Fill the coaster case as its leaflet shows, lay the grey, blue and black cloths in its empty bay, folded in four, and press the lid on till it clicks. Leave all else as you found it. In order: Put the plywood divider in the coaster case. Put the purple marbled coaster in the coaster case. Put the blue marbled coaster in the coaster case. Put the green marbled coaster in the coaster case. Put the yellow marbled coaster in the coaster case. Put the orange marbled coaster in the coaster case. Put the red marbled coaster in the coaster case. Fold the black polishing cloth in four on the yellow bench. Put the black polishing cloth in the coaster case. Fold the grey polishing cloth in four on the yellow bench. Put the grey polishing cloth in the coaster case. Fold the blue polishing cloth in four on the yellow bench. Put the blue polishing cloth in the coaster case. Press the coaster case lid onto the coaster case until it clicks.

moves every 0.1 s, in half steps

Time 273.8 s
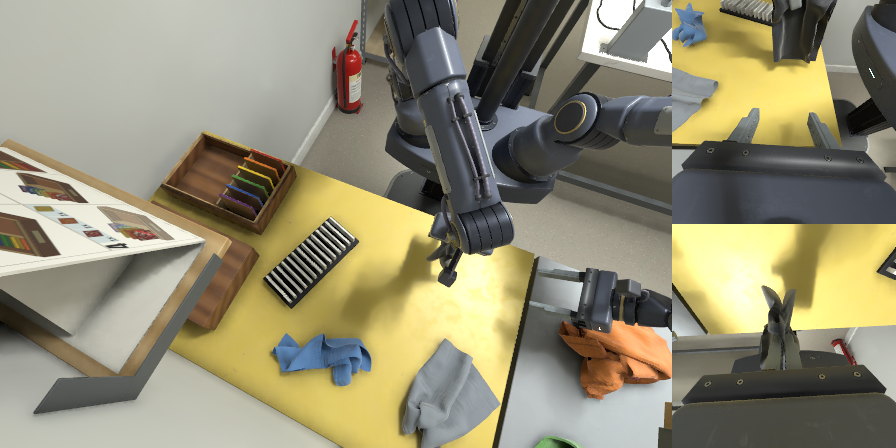C565 R558663319513594531408500539004e529575369 L603675294430562536546500589070e656579322

hold
hold
R488492505500496500500
R474486509500490500500
R457476513500484500500
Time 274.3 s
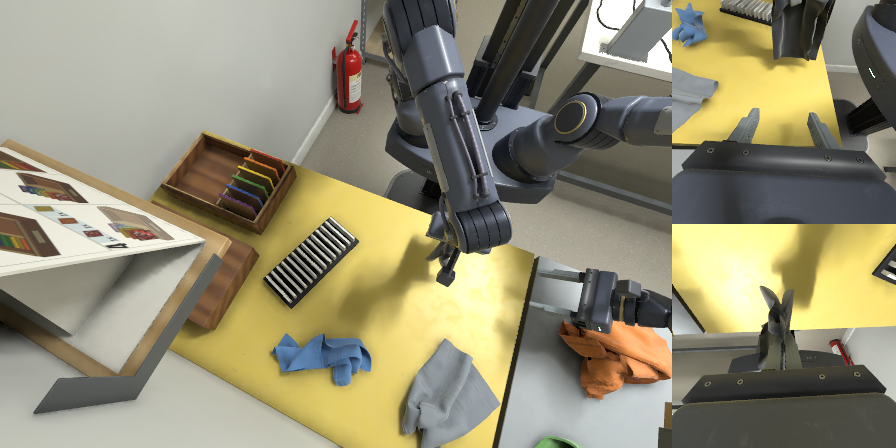C565 R556662320512594532407500536004e528574370 L603675293430562536546500589070e656579322

R447472517500480500500
R442468518500478500500 L500498503
R442470518500478500500
R440468516500478500500
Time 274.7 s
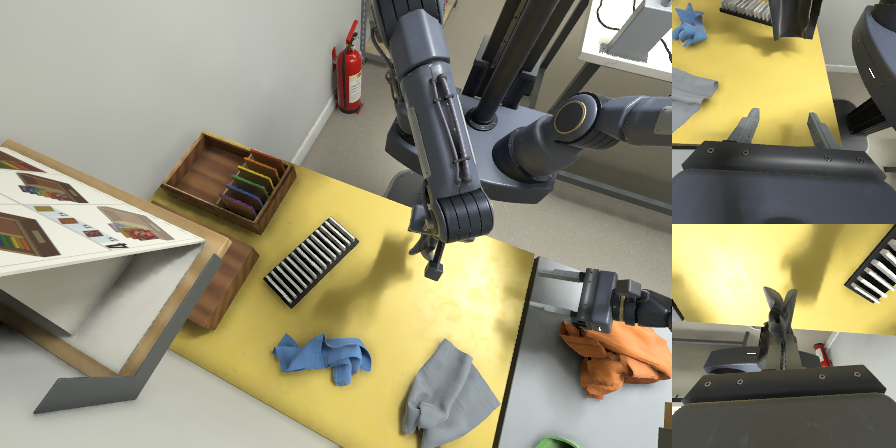C565 R545656323507594533402500522004e524572375 L603675294430562536546500589070e656579322

R440468516500478500500
R443468516500478500500
R442468518500478500500
R442468518500478500500
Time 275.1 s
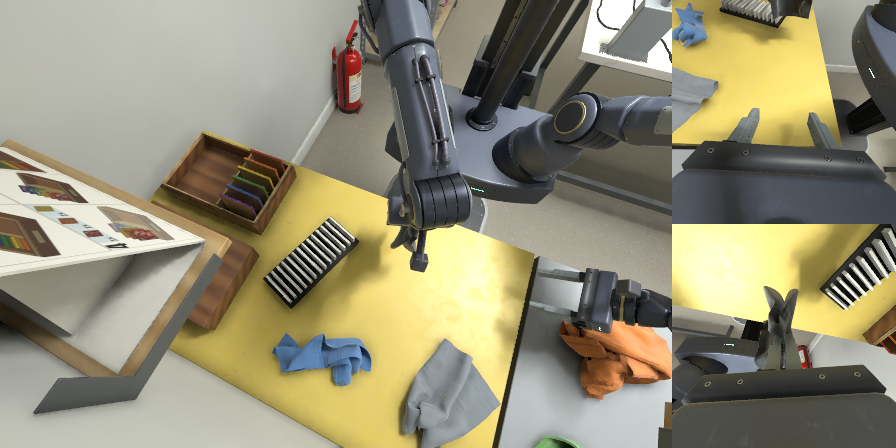C565 R532650326502594534400500506004e520570380 L603675294430562536546500589070e656579322

R440470516500478500500
R440476516501478501500
R439482518500480503500
R436488521499480501500
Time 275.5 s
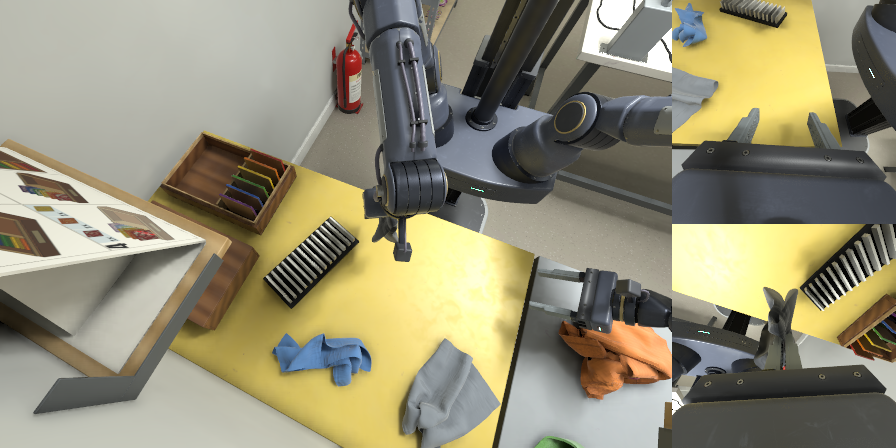C565 R522645328497594534400500493004e517569384 L603675294430562536546500589070e656579322

R433492521497480503500
R435494520497480503500
R435494520497480503500
R436496521497480503500
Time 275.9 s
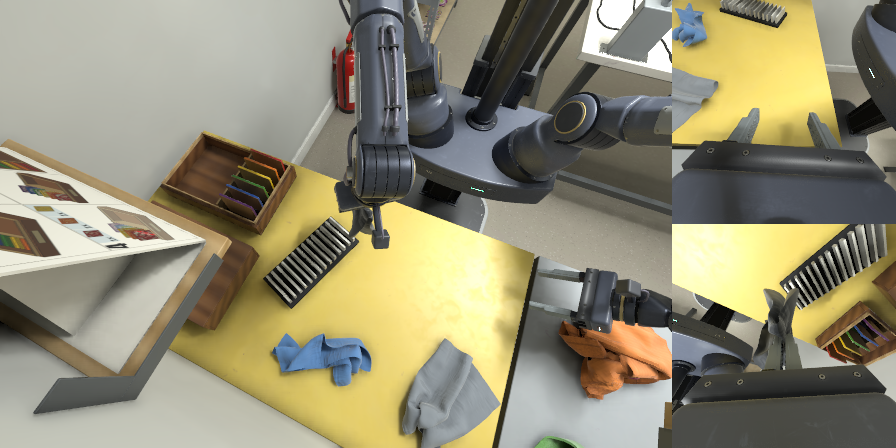C565 R506644332491594531403498477004e513568390 L603675294430562536546500589070e656579322

R436496521497482503500
R436494518497482503500
R436494518497480503500
R435494520497480503500
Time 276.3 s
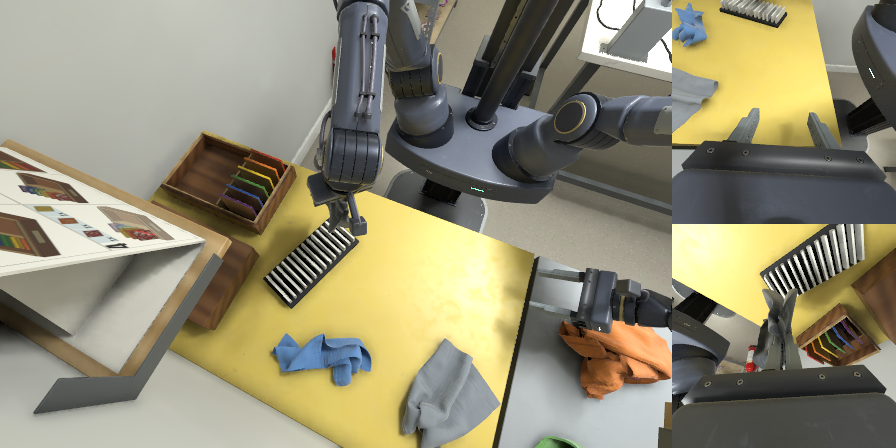C565 R495643335486595529406496465004e511567395 L603675294430562536546500589070e656579322

R436496521497482503500
R436494521497482503500
R436494518497480503500
R436494518497480503500
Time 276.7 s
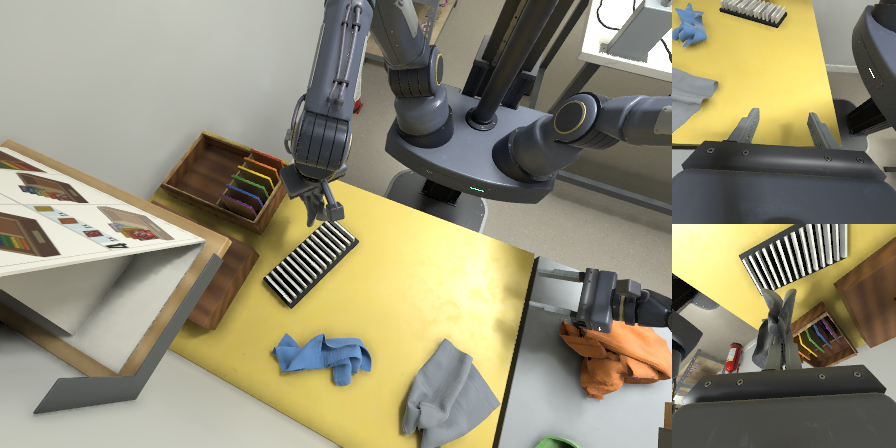C565 R479642340480595524413494451004e508566400 L603675294430562536546500589070e656579322

R436496518497482503500
R436496518497482503500
R436494518497480503500
R436494521496480504500
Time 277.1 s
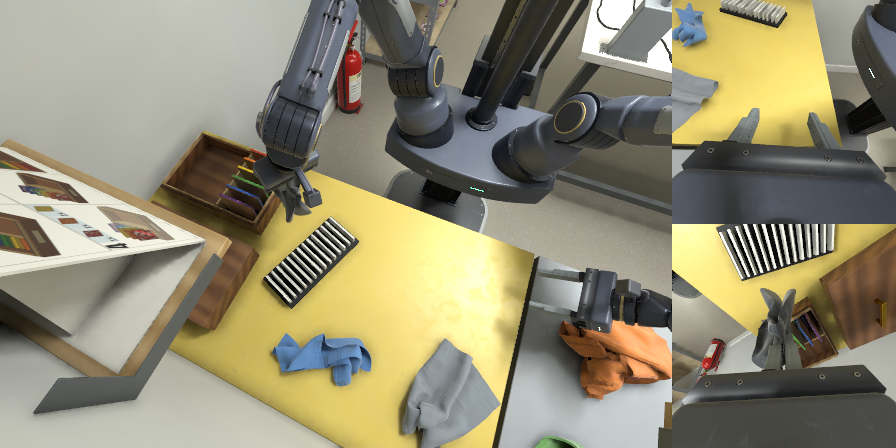C565 R466641343475595519420491440004e506566403 L603675294430562536546500589070e656579322

R436494521496480504500
R436494518497480503500
R436494518497482503500
R436494518497482503500
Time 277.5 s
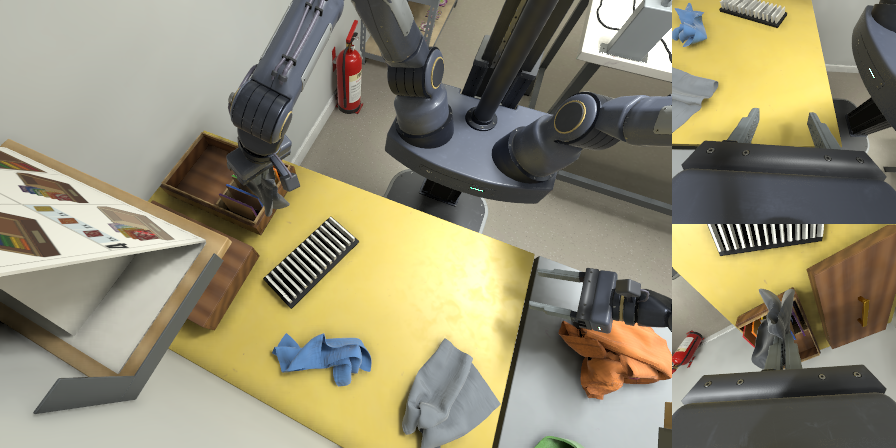C565 R454640346471595514429489431004e504567407 L603675294430562536546500589070e656579322

R436494518497482503500
R436498515499486504500
R437502514499490504500
R437502514497490503500
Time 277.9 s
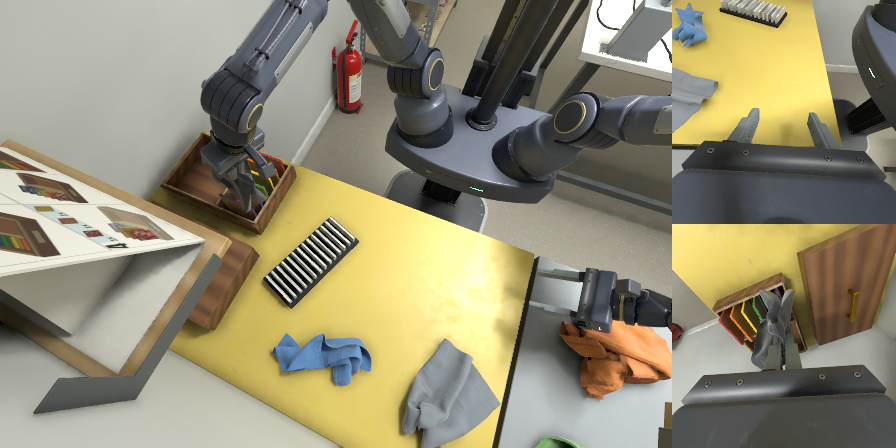C565 R439640349468594510437486423004e501568407 L603675294430562536546500589070e656579322

R437502514497490503500
R437502514497492503500
R437502514497492503500
R437502514497492503500
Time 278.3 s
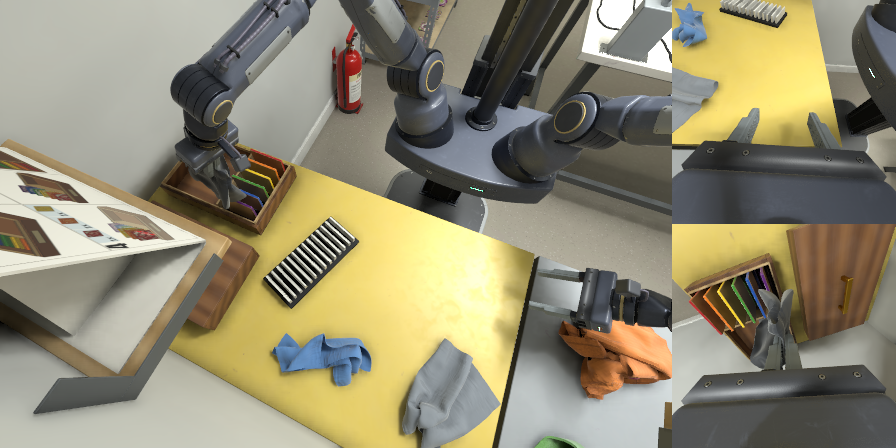C565 R427641351466594506442484420004e497571406 L603675294430562536546500589070e656579322

R436500512499490504500
R436500512499490504500
R434502514499490504500
R437502514497492503500
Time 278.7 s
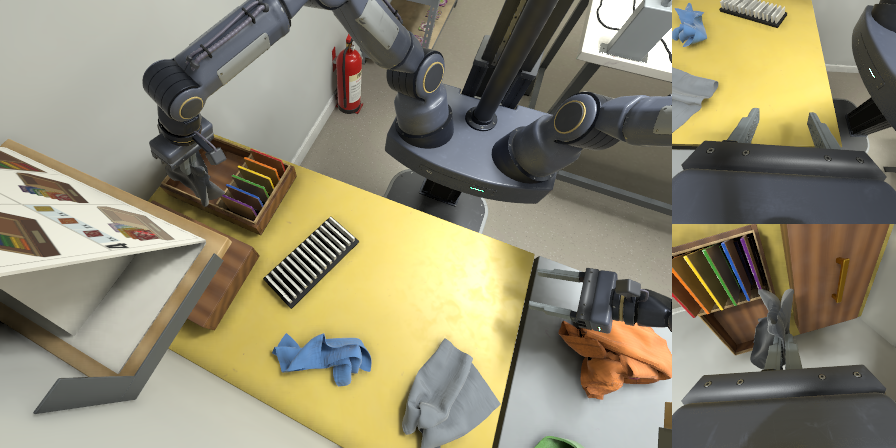C565 R414641354464593503448483416004e491576405 L603675294430562536546500589070e656579322

R438502512497492503500
R437500514497490503500
R437502514497490503500
R440506514499492504500
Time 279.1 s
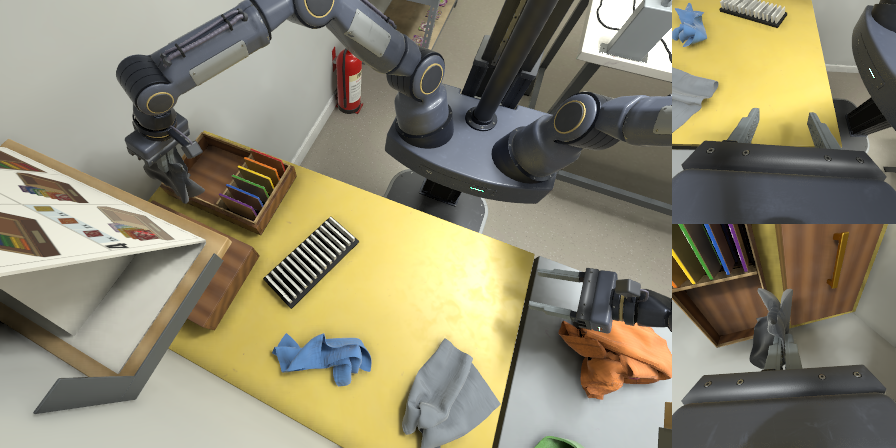C565 R399642357462593499454480413004e485583403 L603675294430562536546500589070e656579322

R450514512499494504500
R468532506497496503500
R487550502
R501562499496498502500
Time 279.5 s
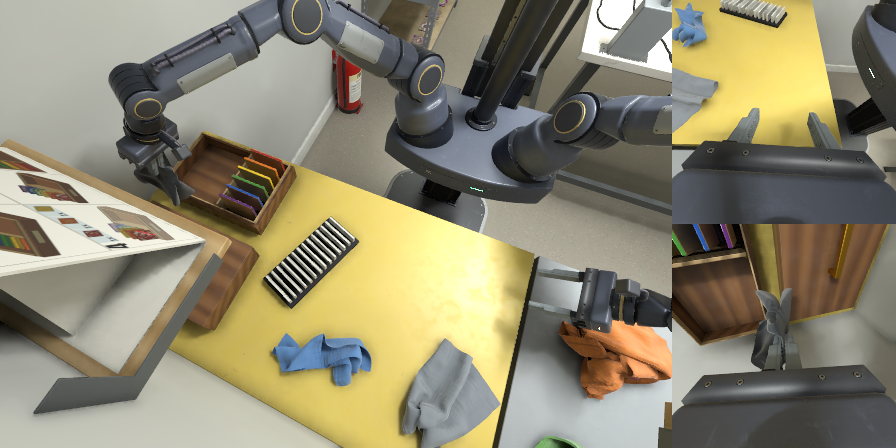C565 R391647358461592497457479412004e480589402 L603675294430562536546500589070e656579322

R501562501
R501550501497500503500
R503536500
R503516500499500501500
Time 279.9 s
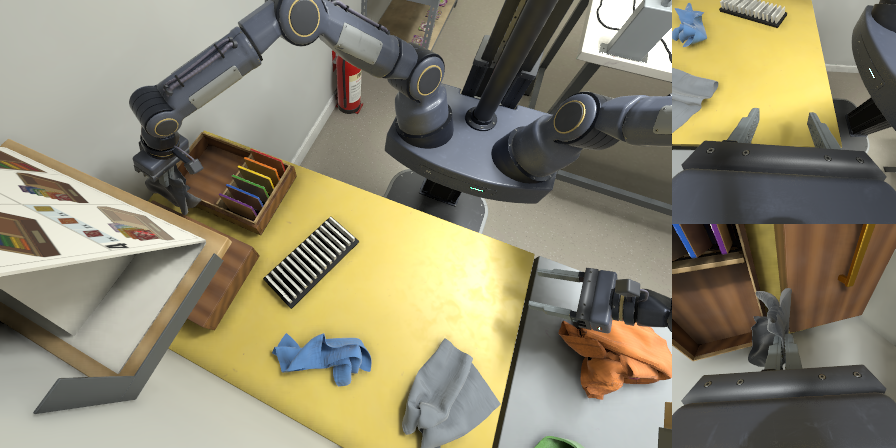C565 R391659357460591495458477412004e479590403 L603675294430562536546500589070e656579322

R501506501
hold
hold
hold
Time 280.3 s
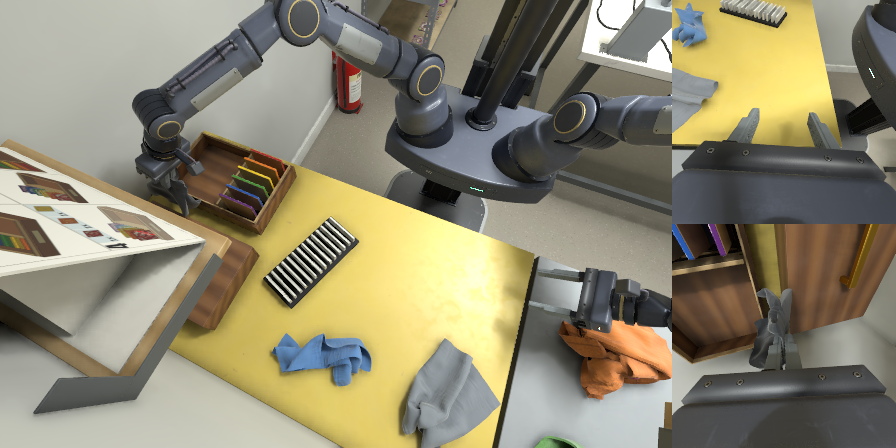C565 R391661357459591495458476412004e479590403 L603675294430562536546500589070e656579322

hold
hold
R503496503
hold
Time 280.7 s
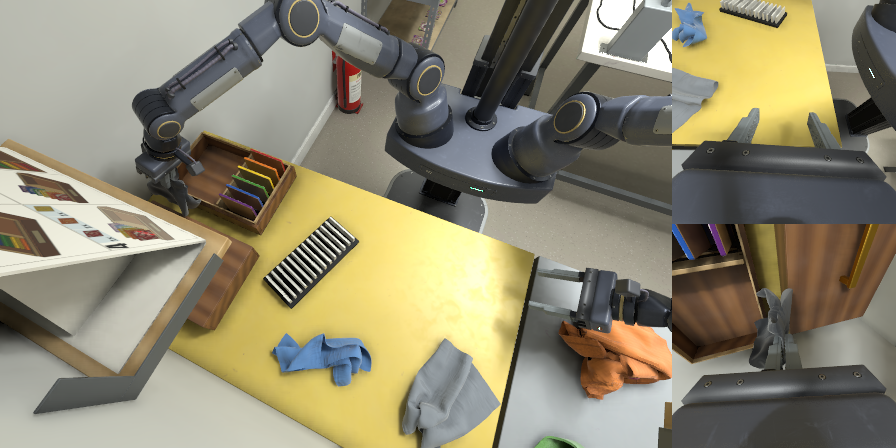C565 R391661357459591495458476412004e479590403 L603675294430562536546500589070e656579322

hold
hold
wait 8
R503500505
R506504508497500500500
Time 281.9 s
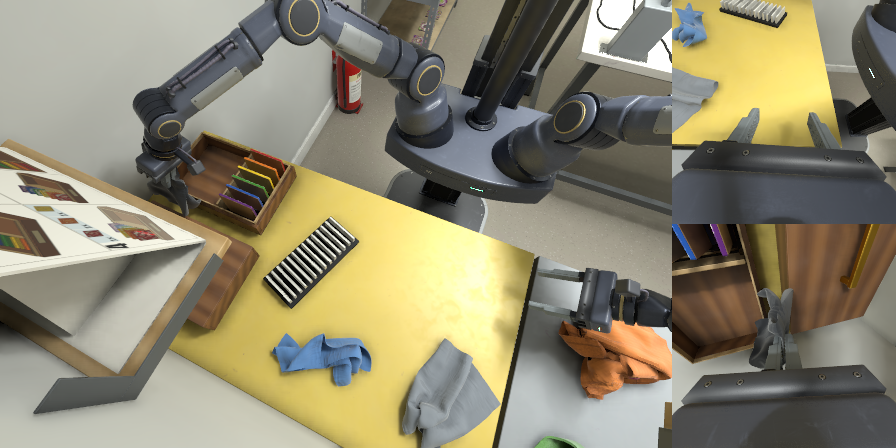C565 R392661358459591494458476412004e479590403 L603675294430562536546500589070e656579322

R508510515496500502500
R511512518496500502500
R511514521496500502500
R511514521496500502500
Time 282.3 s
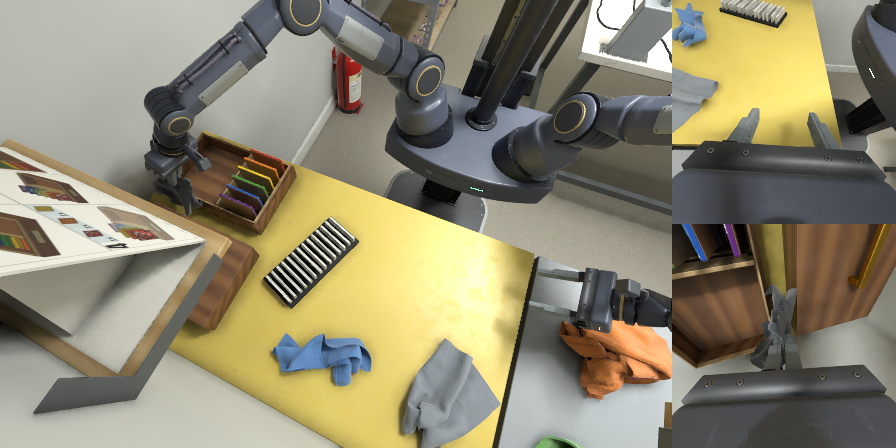C565 R393664361459591492458473413004e480587407 L603675294430562536546500589070e656579322

R511514521496500502500e503492524
R513514519496500502500
R513514519496500502500
R513514519496500502500
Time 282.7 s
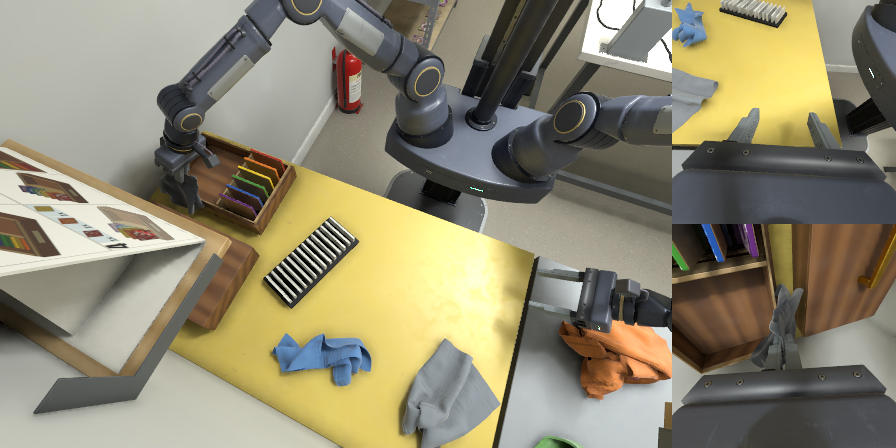C565 R395667365457590490459470414004e481585411 L603675294430562536546500589070e656579322

R511516521496500502500
R510516519496500502500
R510516516496500502500
R510518516496500502500
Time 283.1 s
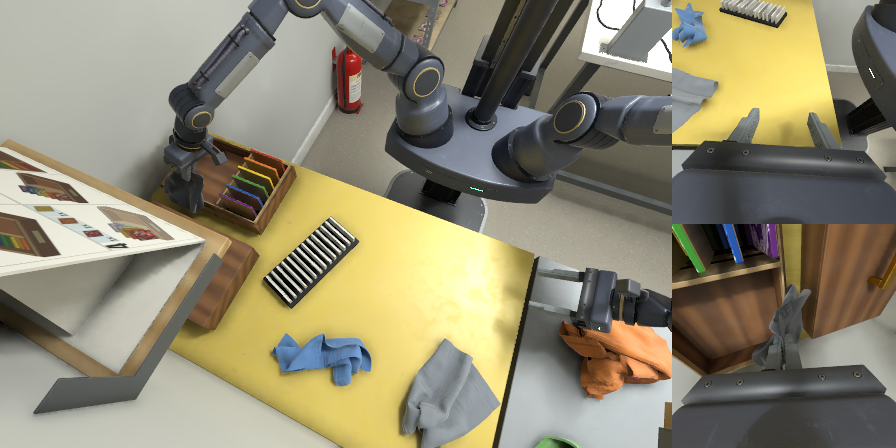C565 R397671369456589487459467415004e482584414 L603675294430562536546500589070e656579322

R510518519497500503500
R510518519497500503500
R510516519496500502500
R508516518496500502500
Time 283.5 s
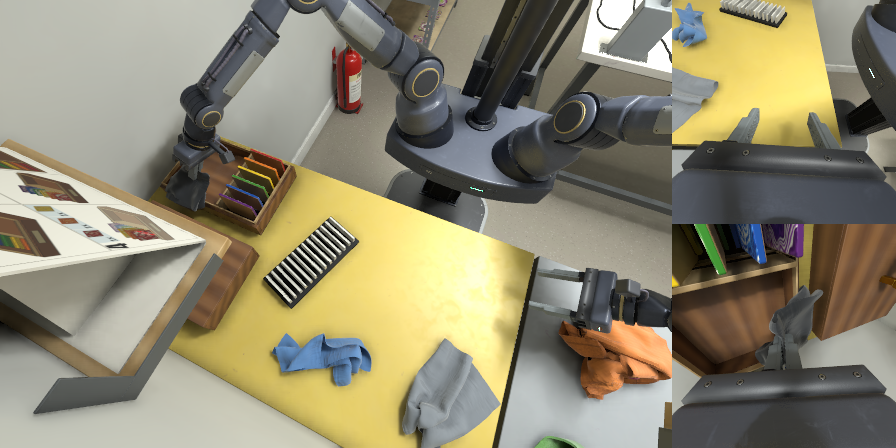C565 R399675372455588485459464416004e482583416 L603675294430562536546500589070e656579322

R510518516496500502500
R510518516496500502500
R510518519496500502500
R511516518496500502500
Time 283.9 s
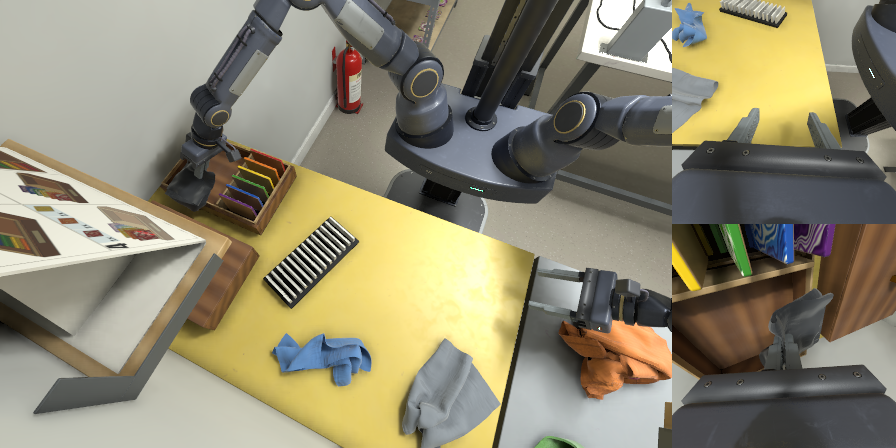C565 R400678375454587482460462417004e483583419 L603675294430562536546500589070e656579322

R511516518496500502500
R510516519497500503500
R510516519497500503500
R510516519496500502500
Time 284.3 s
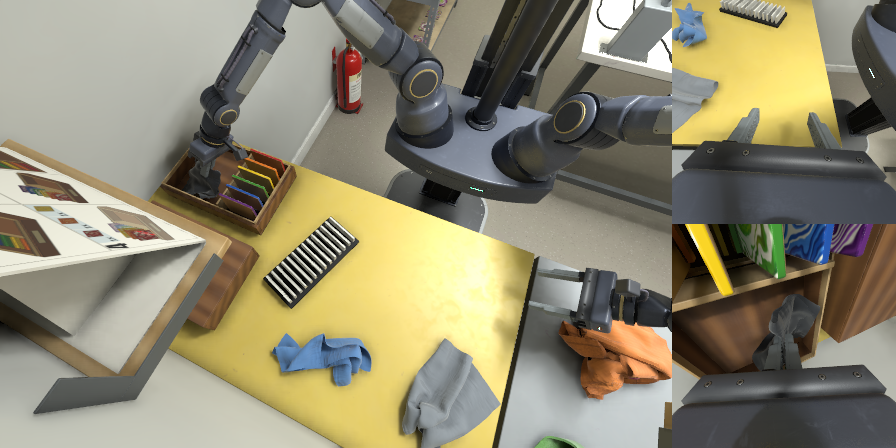C565 R402683379453586480460459418004e483582420 L603675294430562536546500589070e656579322

R510516519496500502500
R510516519496500502500
R510516519496500502500
R510516519496500502500
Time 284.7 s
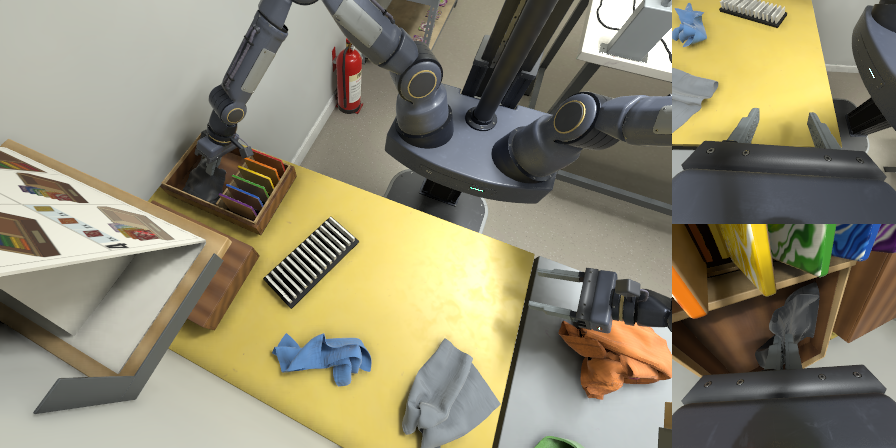C565 R404686383452585478460457419004e482583423 L603675294430562536546500589070e656579322

R511516518496500502500
R513514519496500502500
R511512521497500503500
R511508523497500503500
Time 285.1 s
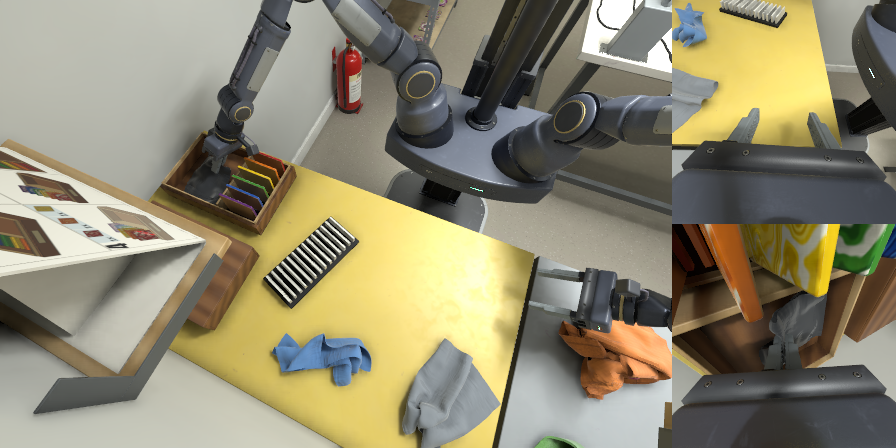C565 R406690387450584476461454420004e482583426 L603675294430562536546500589070e656579322

R513508525
R513506525497500500500
R511508523496500502500
R511508523
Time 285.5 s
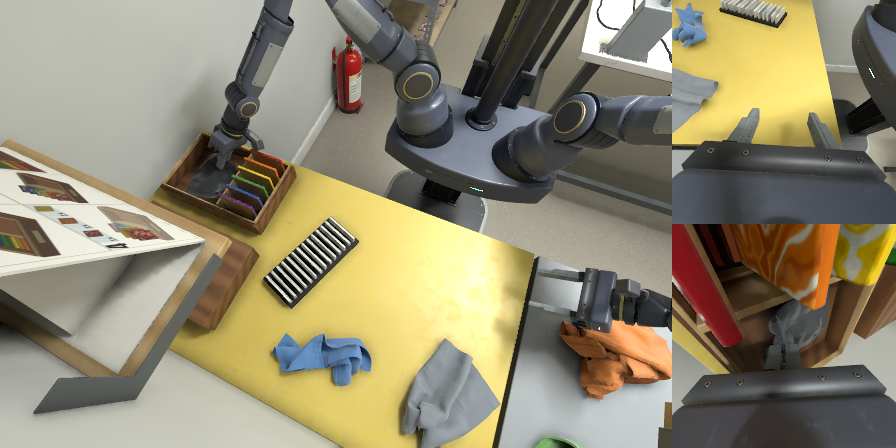C565 R408692392450582474461452421004e483583430 L603675294430562536546500589070e656579322

R511508521
R508504515
hold
hold
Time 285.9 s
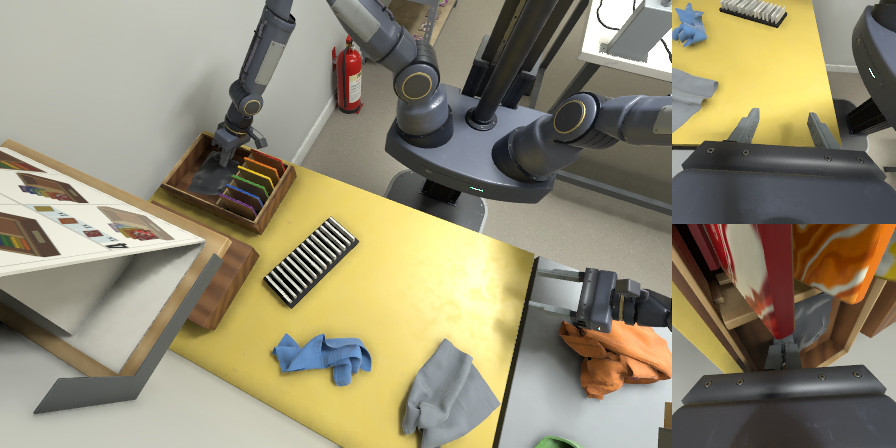C565 R409693394450582474462452421004e483583432 L603675294430562536546500589070e656579322

R501498501
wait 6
R503504503499498501500
R502508504
hold
R501500501
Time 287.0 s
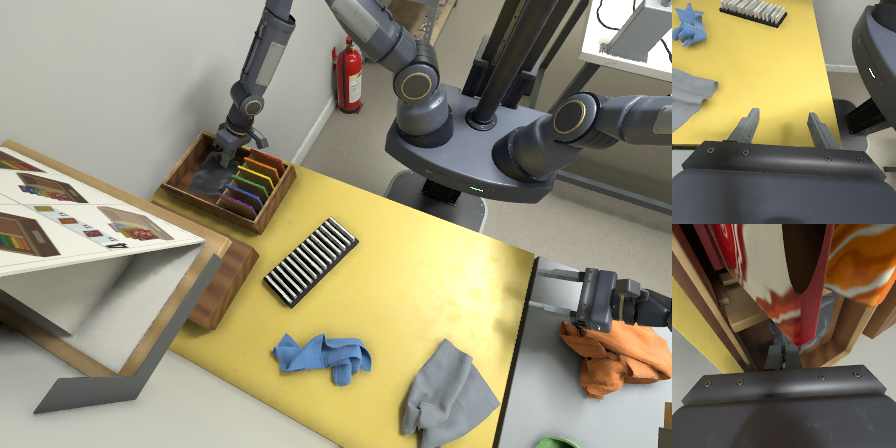C565 R409694394449582473462451421004e482584433 L603675294430562536546500589070e656579322

hold
hold
R501498501500500500512
hold
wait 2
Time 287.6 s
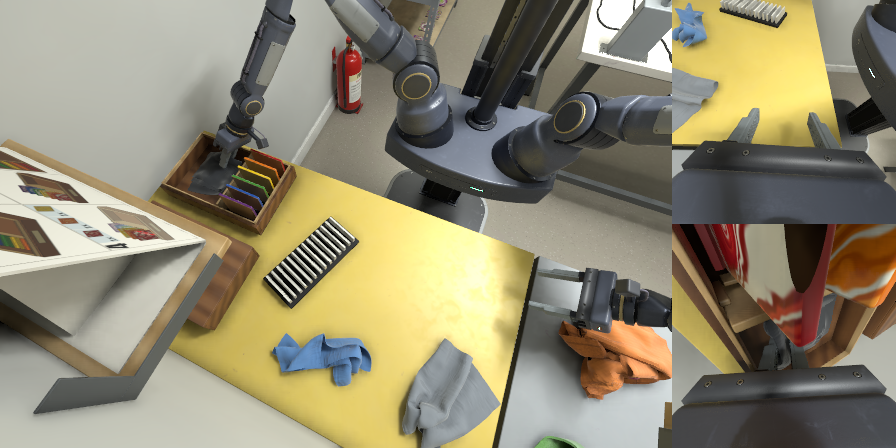C565 R409694394449582473462451421015e482584433 L603675294430562536546500589070e656579322

hold
hold
R506492502
R510482506
R516472509
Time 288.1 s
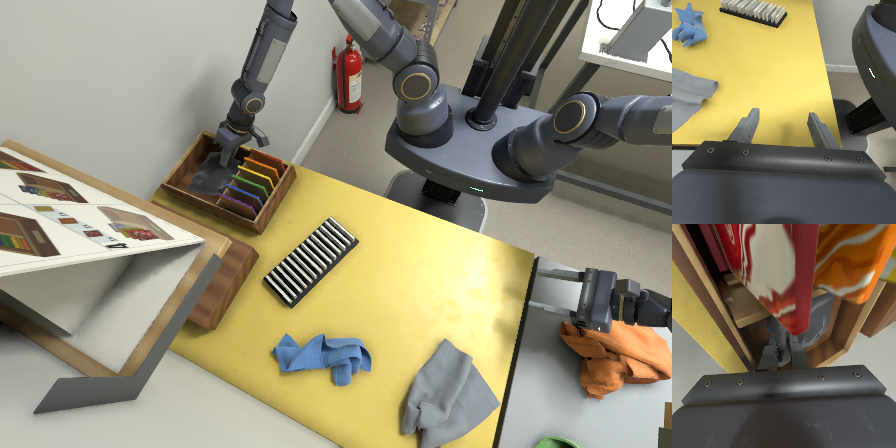C565 R411692395449582473462451421016e483583434 L603675294430562536546500589070e656579322

R519466512
R519460509
R518458510
R515458508
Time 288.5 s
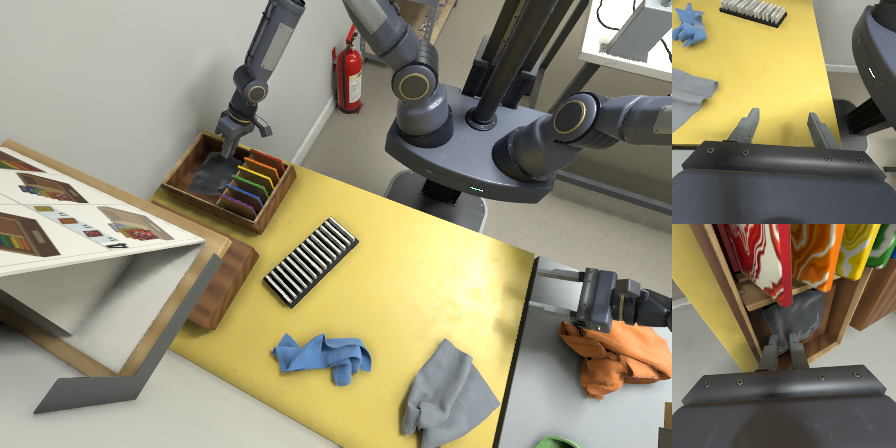C565 R414684397449582473463451421016e489578437 L603675294430562536546500589070e656579322

R513460506
R509464502502498494500
R505468497506496487500
R501472493509496481500
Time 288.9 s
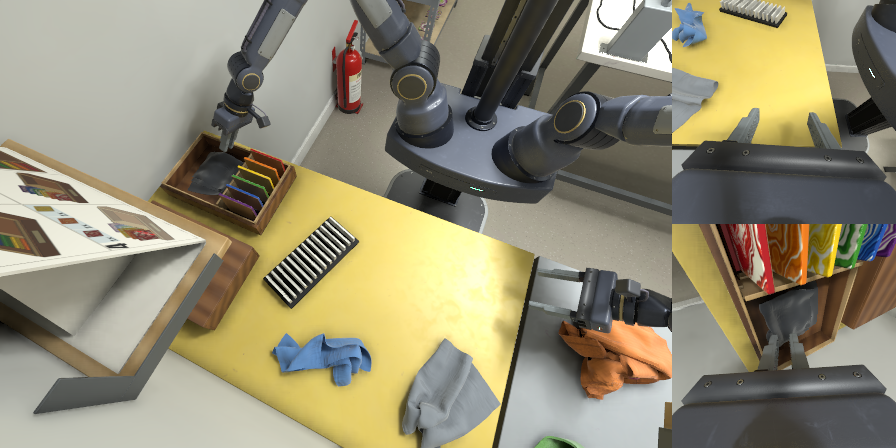C565 R416677397455586475461456419016e494575439 L603675294430562536546500589070e656580321

R499474492509496478500
R499476492510494477500
R499474492510494477500
R498474490510494477500
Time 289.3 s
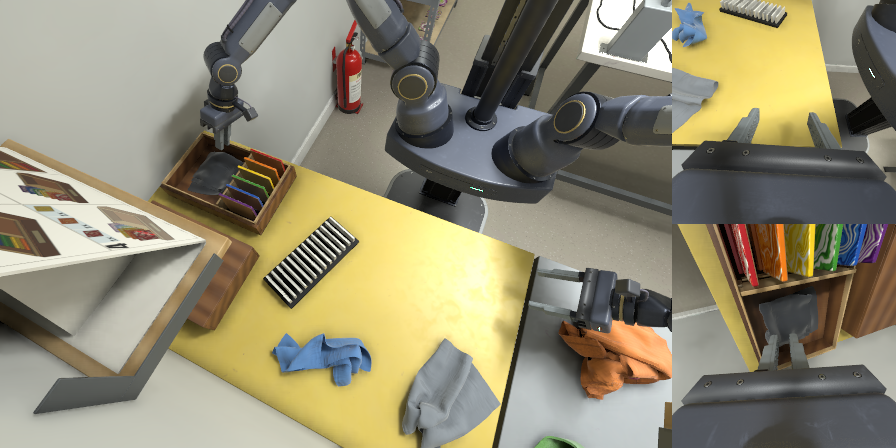C565 R415673395468593479458467415016e492576439 L603675294430562536546500589070e656580321

R498474490510494477500
R502480491509494481500
R503484497506496487500
R501490499
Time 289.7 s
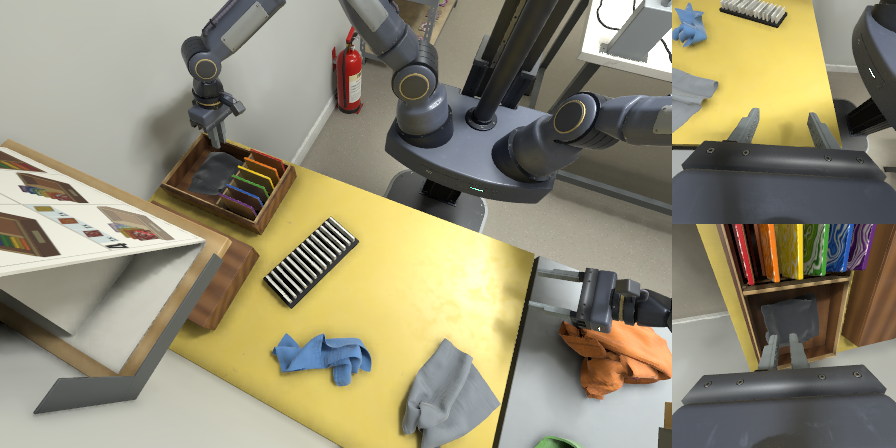C565 R415668393483597485458479412016e488579437 L603675294430562536546500589070e656579322

hold
hold
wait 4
R496504499504500501500
R486510495506502502496
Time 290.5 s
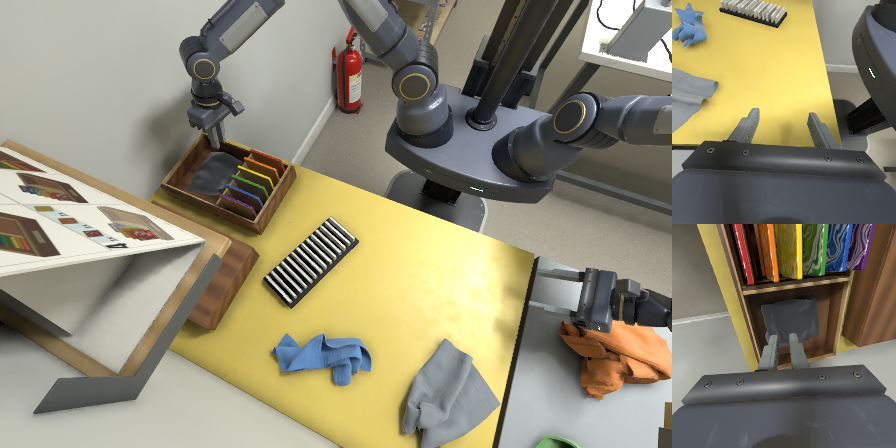C565 R415668393483597485458479412016e488579436 L603675294430562536546500589070e656579322

R474518493509502505500
R467524492512502508493
R465526491515502508500
R463526491515502508500
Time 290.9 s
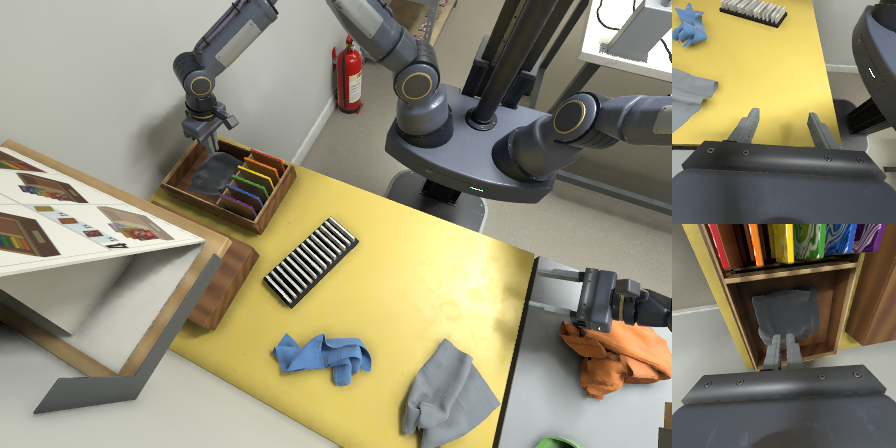C565 R408673391478597494457485411007e482584431 L603675294430562536546500589070e656579322

R464526492515502508500
R465526491513502509493
R464526489513502509500
R464526489513502509500
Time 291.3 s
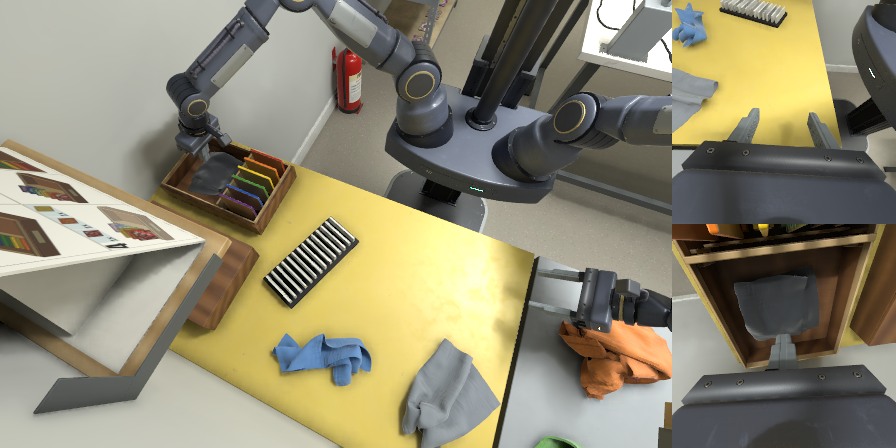C565 R400679389473596503457491410000e477590425 L603675294430562536546500589070e656579322

R467528489513502506500
R470528489510500504500
R471528488509500502500
R474530487509500502500
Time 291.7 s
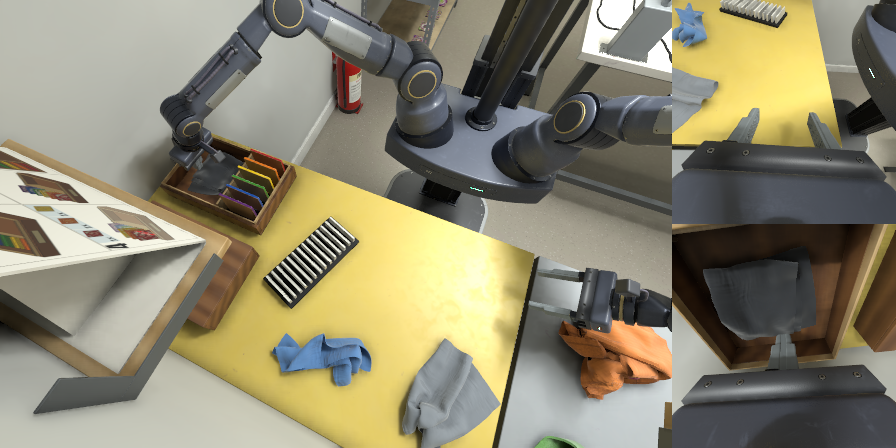C565 R393685386471595511456497410000e472598418 L603675294430562536546500589070e656579322

R475532486506500502500
R478532489506500502500
R487528494
R497522497
